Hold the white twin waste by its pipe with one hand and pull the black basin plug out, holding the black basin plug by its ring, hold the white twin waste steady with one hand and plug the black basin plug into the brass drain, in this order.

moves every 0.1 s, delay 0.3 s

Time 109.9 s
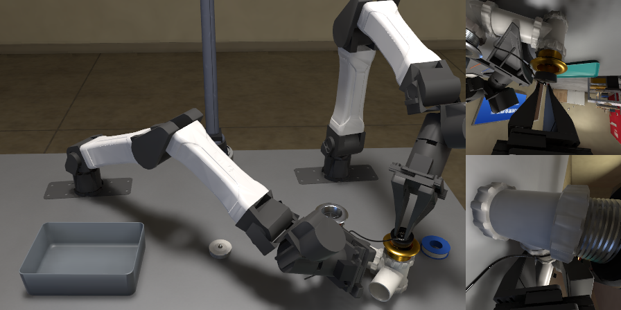C532 R561661416587537532529408527039 L570638404459571442584504446014

hold
L502502500
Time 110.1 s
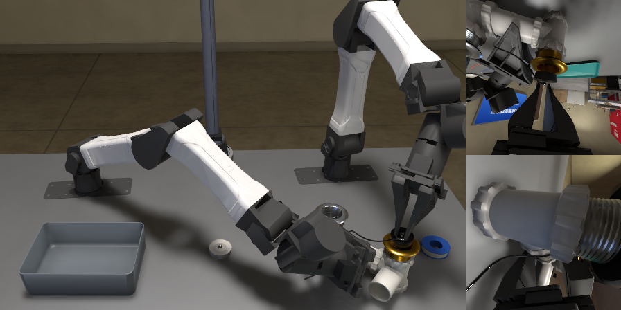C532 R561661416587537532529408527039 L570638404459571442584504446014

L504503500
L503504500
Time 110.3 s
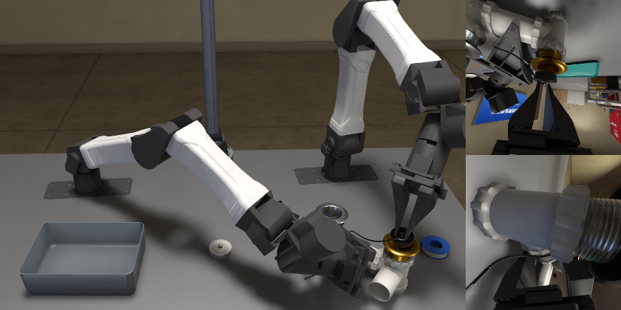C532 R561661416587537532529408527039 L570638404459571442584504446014

L502505500
L501506500
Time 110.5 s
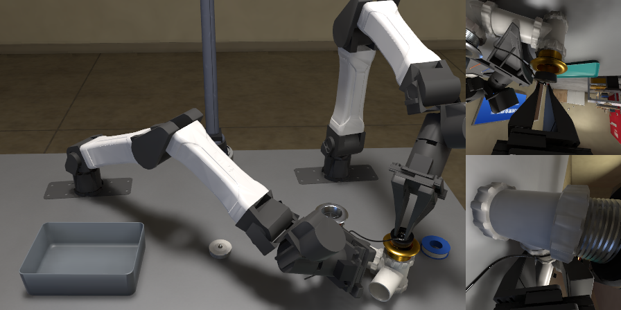C532 R561661416587537532529408527039 L571639405459571443584504446014

L501506499
hold
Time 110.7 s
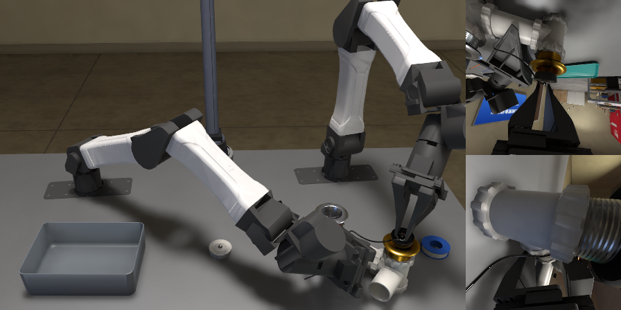C532 R561661416587537532529408527039 L571639405460571443584504446014

hold
hold
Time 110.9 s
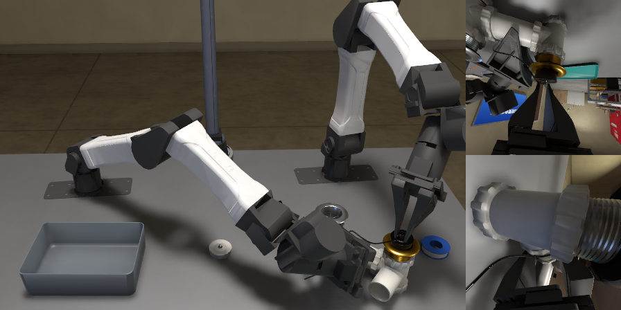C532 R561661416587537532529408527039 L571641405460571443584504446014

L501503499
L501504499
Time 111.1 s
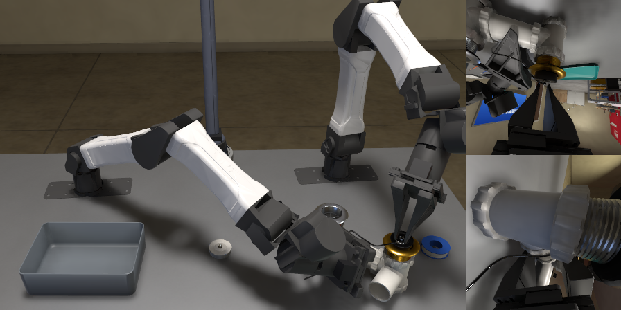C532 R561661416587537532529408527039 L571641405460571443584504446014

L501504500
L502504500
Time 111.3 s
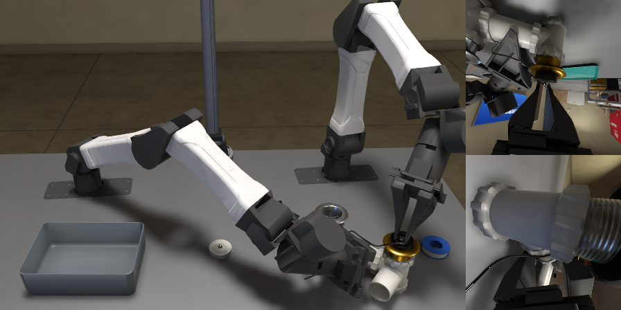C532 R561661416587537532529408527039 L571641405460571443584504446014

L503505501501500499500
L503507503502499498500
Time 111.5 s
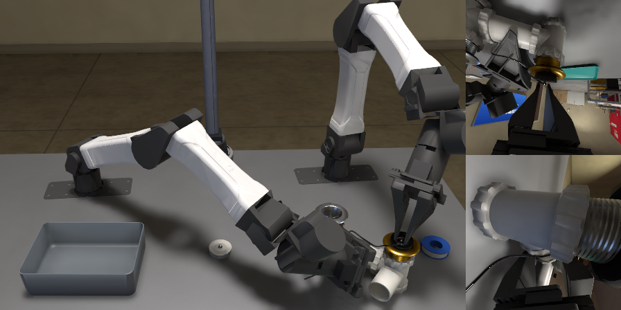C532 R561661416587537532529408527039 L571642405460571443584504446014

L504509505503499498500
L505510507505498498500
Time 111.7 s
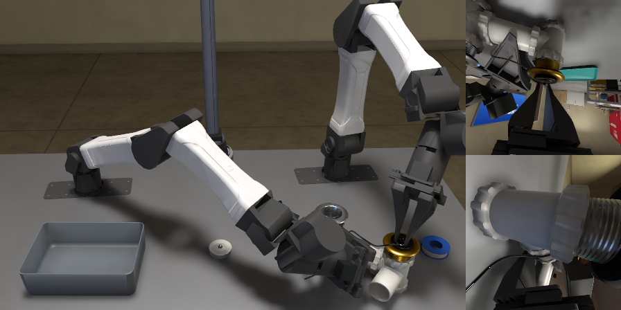C532 R561661416587537532529408527039 L571642405460571443584504446014

L504510507
hold
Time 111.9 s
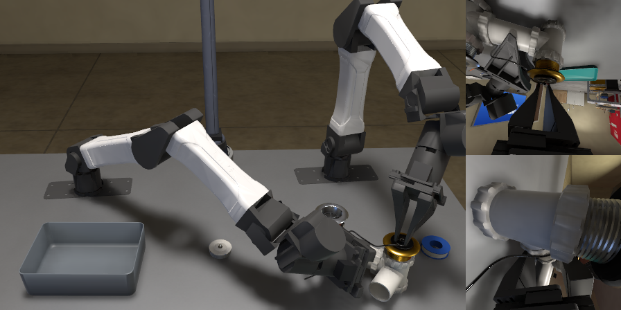C532 R561661416587537532529408527039 L572643405460572443584504446014

hold
R500500500500500500514 L503506505503499498512
L501503503502499499500
L502501502501499499500
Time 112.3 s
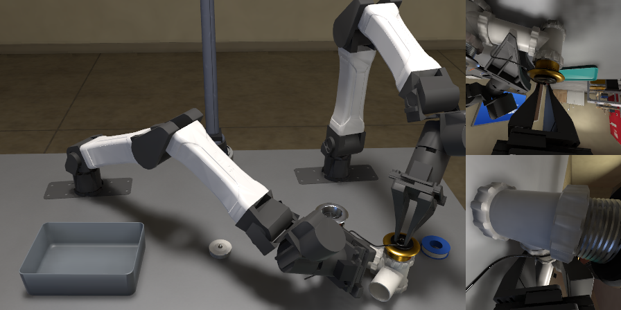C532 R561661416587537532529408527039 L572643405460572443584504447014

R500499500 L502499501501499499500
R499498498 L501497501
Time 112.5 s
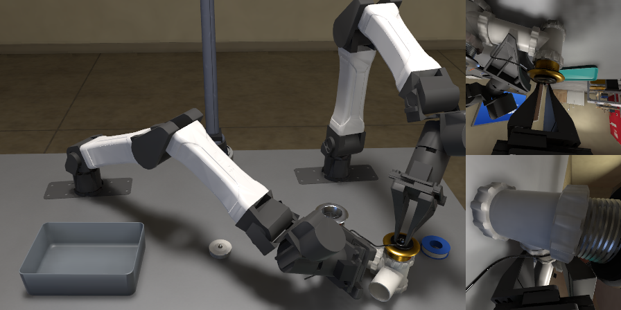C532 R561661416587538532529408527053 L571643405460571443584504446026

R496497495 L502493501500499499500
R494494492 L505487504
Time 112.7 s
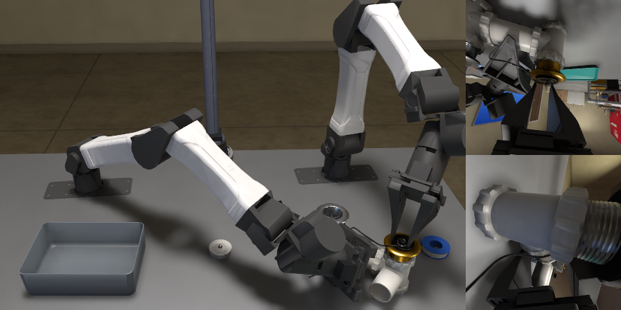C532 R561661416587537532529408527053 L571642405459571442584504446026

R491492488500501499500 L507481509
R488488484 L511473514501500500500
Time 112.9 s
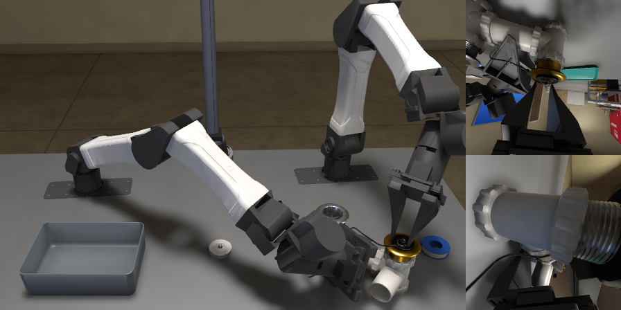C532 R561661415587538532530408527053 L571642405460571443584504446026

R485487481499502499500 L513467518
R482480478499504498500 L513465520
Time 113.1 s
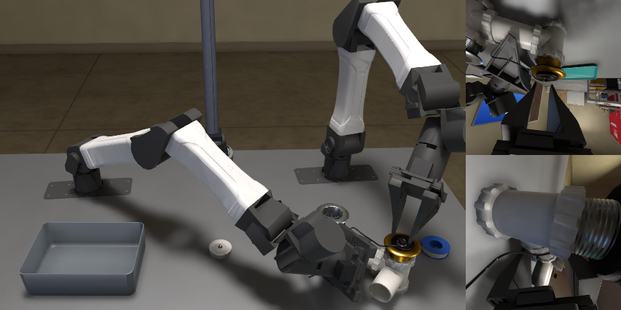C532 R560660414587538532530408527053 L572639406460571442585504447026

R479477476499505497500 L512468521
R479478479499505497500 L510475517
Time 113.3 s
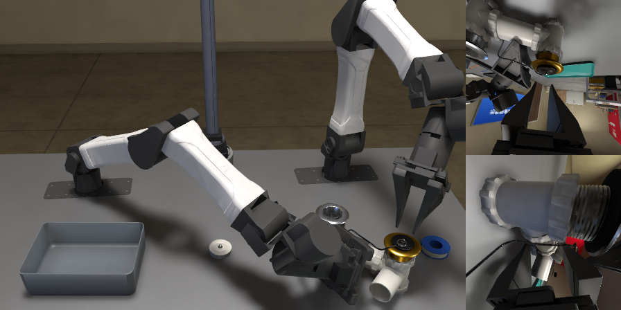C532 R557659410588537530530408526053 L575634409461572443585504447026

R482480484499504497500 L507482512
R486483488500503497500 L503489507
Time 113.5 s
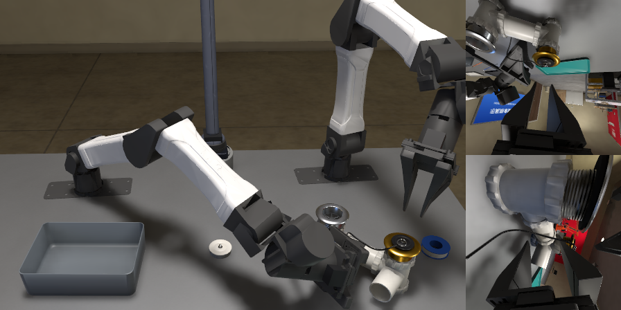C532 R554655406589536527529408526053 L577627412461572443585504447026

R490487492500502498500
R494490496500501499500
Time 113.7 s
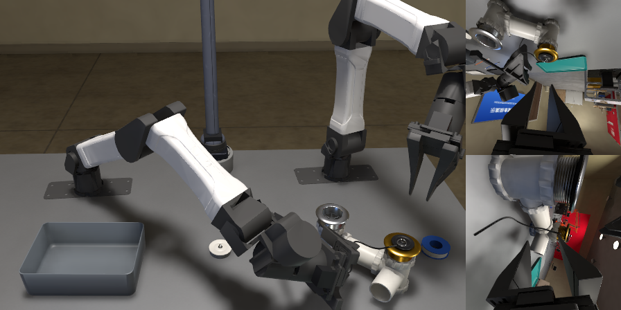C532 R549651401591535523529408526053 L580623416461572443585504447026

hold
hold
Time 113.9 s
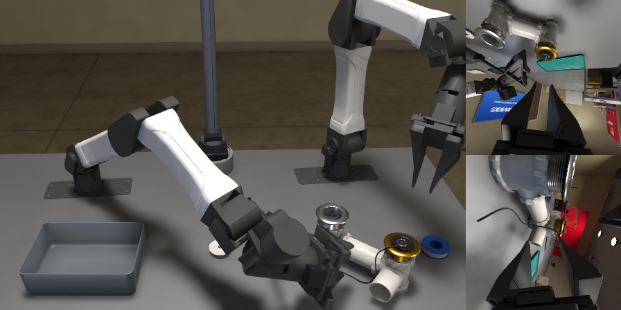C532 R547649399592534522528408526053 L580622417461572443585505447026

hold
hold
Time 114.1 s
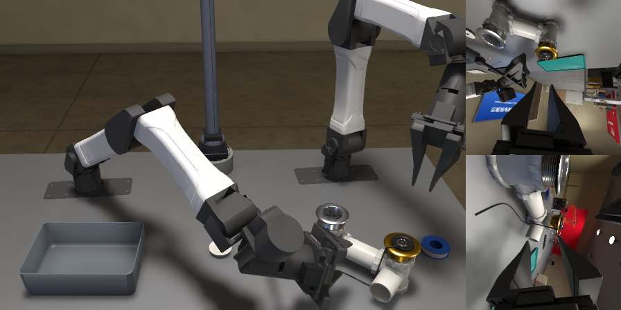C532 R546648399592534521528408526053 L580622417461572443585505447026

hold
hold
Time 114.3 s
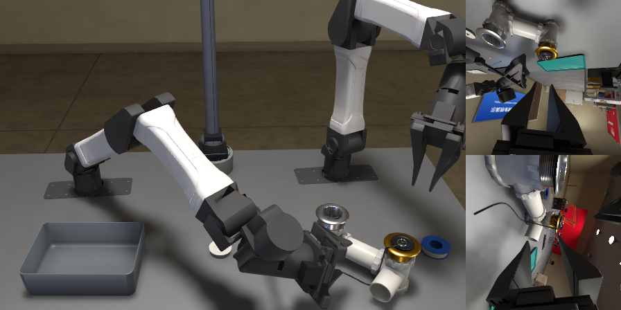C532 R546648399592534521528408526053 L580622417461572443585505447026

hold
hold
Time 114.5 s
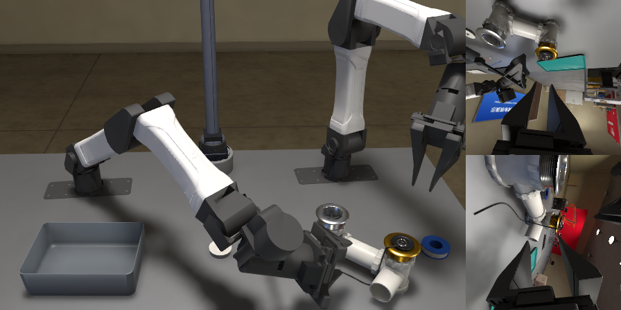C532 R546648399592534521528408526053 L580622417461572443585505447026

hold
hold
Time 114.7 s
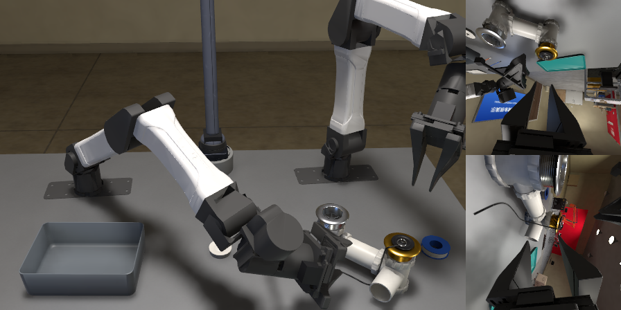C532 R546648399592534521528408526053 L580622417461572443585505447026

hold
hold
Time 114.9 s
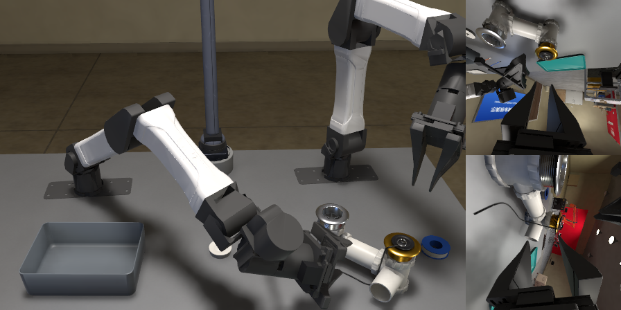C532 R546648399592534521528408526053 L580622417461572443585505447026

done
